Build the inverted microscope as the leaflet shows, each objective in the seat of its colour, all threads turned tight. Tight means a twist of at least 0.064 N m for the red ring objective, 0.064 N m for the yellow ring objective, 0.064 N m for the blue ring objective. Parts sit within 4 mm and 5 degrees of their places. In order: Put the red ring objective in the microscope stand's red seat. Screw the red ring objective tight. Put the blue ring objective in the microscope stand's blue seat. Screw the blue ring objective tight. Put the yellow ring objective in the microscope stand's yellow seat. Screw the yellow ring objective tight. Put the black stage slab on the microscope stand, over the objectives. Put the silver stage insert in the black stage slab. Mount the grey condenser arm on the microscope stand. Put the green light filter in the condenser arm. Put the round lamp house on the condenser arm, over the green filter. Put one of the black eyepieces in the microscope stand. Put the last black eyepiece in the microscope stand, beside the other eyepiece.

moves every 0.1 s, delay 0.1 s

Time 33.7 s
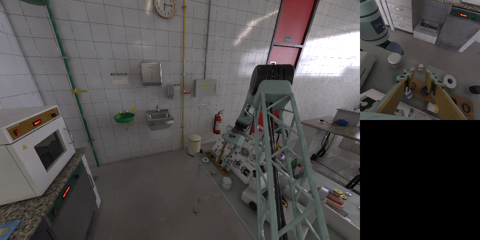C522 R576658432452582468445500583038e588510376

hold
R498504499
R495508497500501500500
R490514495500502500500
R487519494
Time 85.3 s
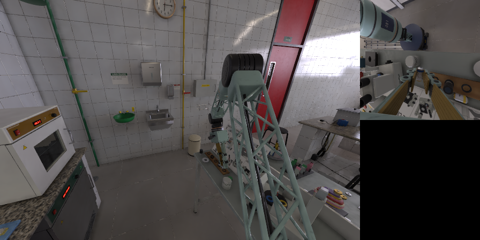C522 R577654421520585451465553577023e554503376

R495501497483468505500
R493506495481469505500
R492507494479470504500
R491509494477471504500
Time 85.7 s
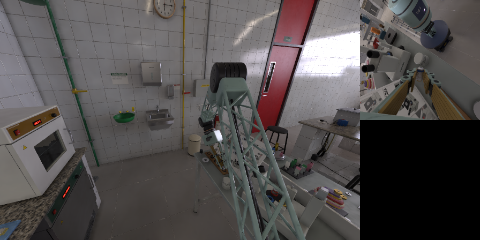C522 R575655420539573444431563536023e543512384

R490510494476472505500
R490511494475473505500
R490510493474474504500
R490510494473475504500
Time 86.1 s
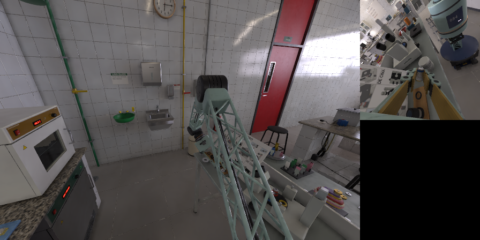C522 R571659417556558441423562486023e532521390

R490510494472477503500
R490509494470479502500
R490509494469480502500
R491510494470482501500
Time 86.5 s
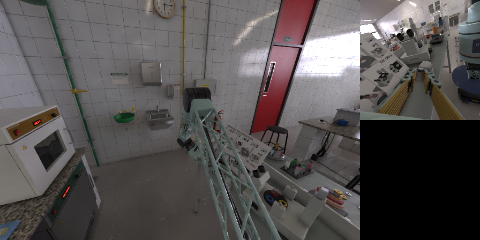C522 R567664414577533445436536432023e514539397

R491512494472484500500
R493514496477488500500
R495514497484492500500
R498513498491497500500
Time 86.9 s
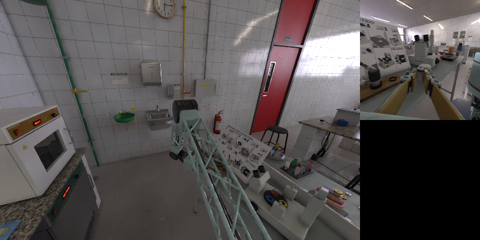C522 R563669412588513455454505411023e503554401

R499511499497499501500
R500508500500500501500
hold
R500501500
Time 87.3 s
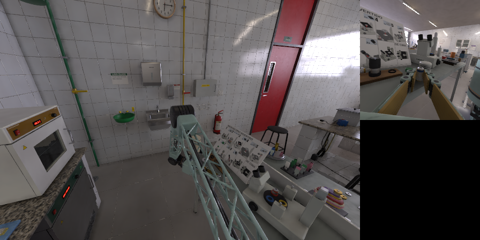C522 R563673412589510456456500410023e502557402

hold
hold
R500501500500500500519
hold
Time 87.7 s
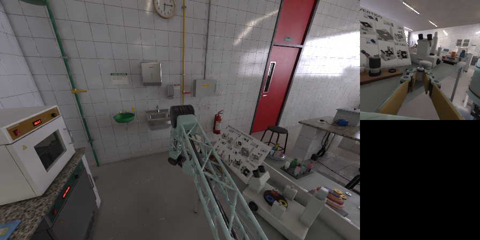C522 R563673412589510456456500410023e502557402

hold
hold
hold
hold
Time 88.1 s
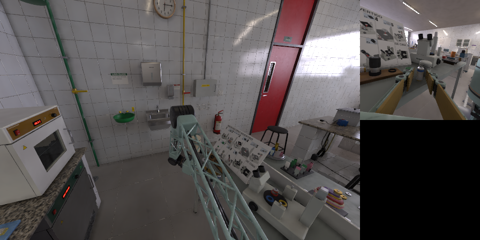C522 R563674412589510456456500410042e502557402

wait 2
R498497502
R495493503
R491488504500501502500
R490484505501501505500
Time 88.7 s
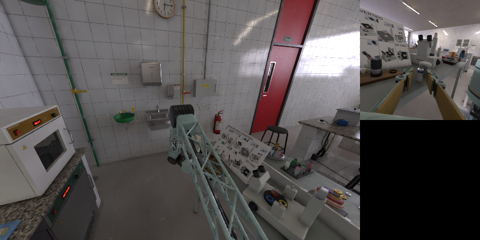C522 R561672413589511456455500411042e501556402

R492480504502502510500
R495478502503504515500
R499480501504505519500
R502483499505506523500
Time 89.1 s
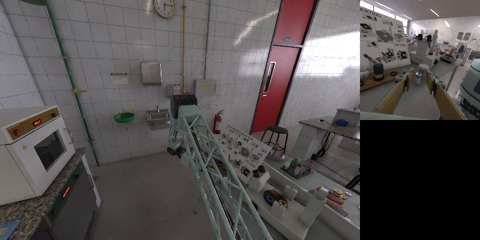C522 R558662414582531453452493412042e506536394

R504486497507506525500
R505488497508505525500
R504491498508505525500
R505493498509504526500
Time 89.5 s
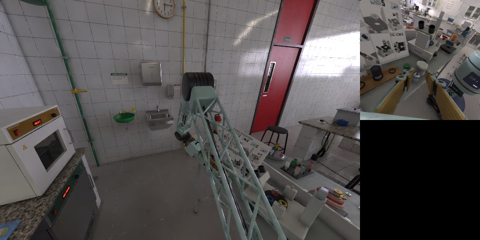C522 R560657413565559452451484414042e518517384

R505493498511503525500
R505493497512503524500
R505493497513503524500
R506492497515502523500
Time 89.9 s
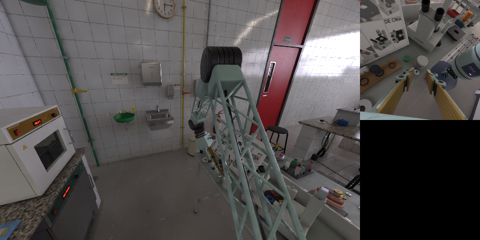C522 R562654412533587463454480413042e539492365

R506492497518502521500
R507492497519502519500
R508495496518501515500
R508500497516501511500
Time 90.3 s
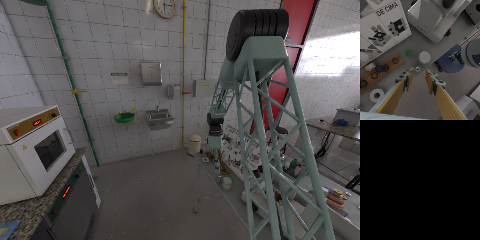C522 R565651411507599487457491410042e553477346

R506506497512501507500
R505509498507500504500
R502509499503500501500
R500507499
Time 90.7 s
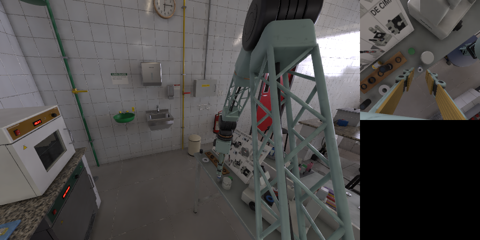C522 R567654410500600500457500410042e558474341

R499504500500500500500
hold
hold
hold
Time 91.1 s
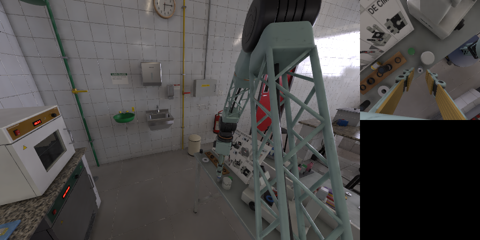C522 R567655410500600500457500410042e558475342

R500499499
hold
R500503500
R501510500
R501518500
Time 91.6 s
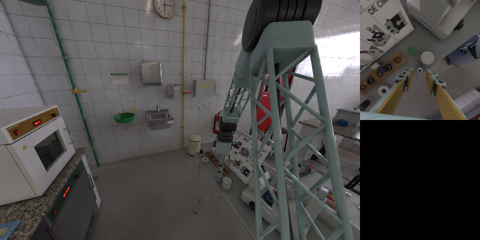C522 R567656410500600500457500410042e558475342

R500521500
R500520500
R500515499
R500509499
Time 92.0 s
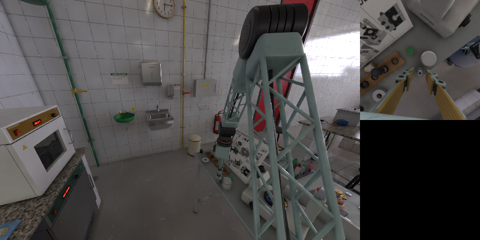C522 R567665410500600499457499410042e559480349

R500505500
hold
hold
R500500500500500500472
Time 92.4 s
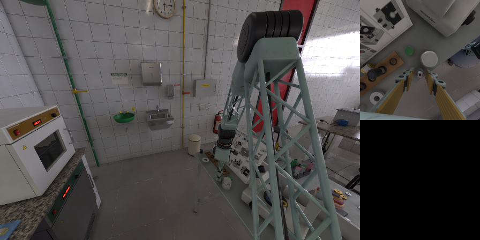C522 R567667409500600500457500410042e560480350

R500500500
hold
hold
hold
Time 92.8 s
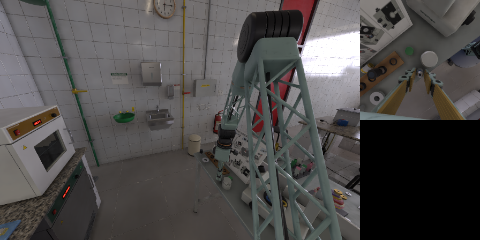C522 R567667409500600500457500410023e560480350

hold
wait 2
R500496500
R499491498
R497484492
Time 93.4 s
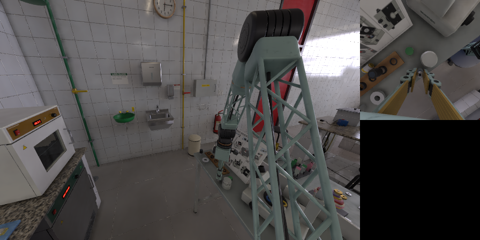C522 R567665409500600500457500410023e559479349

R495480484499498500500
R492477472498496500500
R489479462497495500500
R488481456497494501500
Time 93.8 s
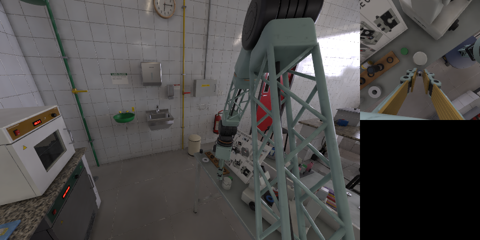C522 R564656398500600499462499408023e556471336

R490483454496493501500
R498483455496490501500
R509483458495485502500
R523483462495481503500
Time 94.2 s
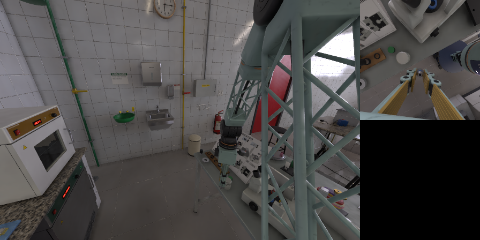C522 R563648378500600496478496403023e556463320

R533484465495479503500
R538484466496477502500
R540484467497477502500
R541484470498478501500
